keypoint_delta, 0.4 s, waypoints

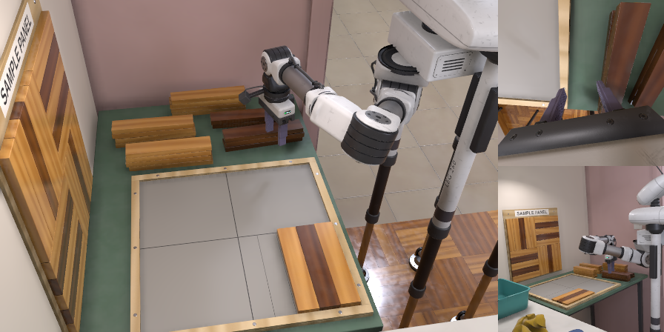R 74 892 1132, 2 100 0, -46 1 89, 57. Base. Camera 977, 0 67 75, 100 0 0

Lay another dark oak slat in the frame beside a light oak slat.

R496504570479501496514499509
